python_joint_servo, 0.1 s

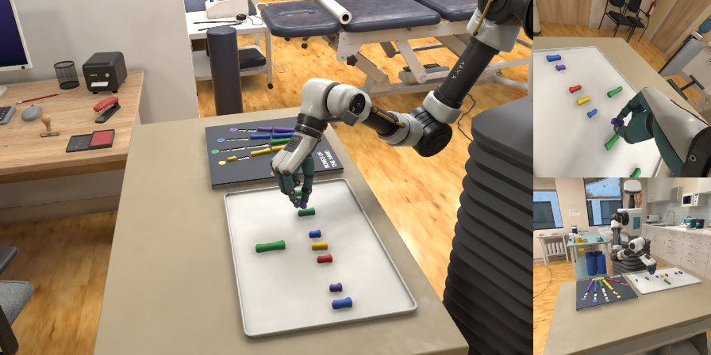R joints 16 16 114 27 -88 6, 499 -248 862, -2 17 -98, 99 12 0, 0, tips 15 35 124, 16 56 126, 7 45 63, -10 43 56, -22 42 51. Torso joints 320. Base. Camera 957 502 1458, -39 -76 -52, -87 48 -6
arm.servo_j([0.280, 0.280, 1.983, 0.467, -1.530, 0.109])
arm.gripper.move(0.000)
arm.move_thumb(0.015, 0.035, 0.124)
arm.move_index(0.016, 0.056, 0.126)
arm.move_middle(0.007, 0.045, 0.063)
arm.move_ring(-0.010, 0.043, 0.056)
arm.move_little(-0.022, 0.042, 0.051)
torso.move(0.320)
base.move(0.000, 0.000, 0.000)

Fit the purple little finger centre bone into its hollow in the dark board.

arm.servo_j([0.187, 0.392, 2.031, 0.353, -1.468, 0.421])
arm.move_thumb(0.016, 0.047, 0.120)
arm.move_index(0.018, 0.044, 0.122)
arm.move_little(-0.021, 0.042, 0.051)
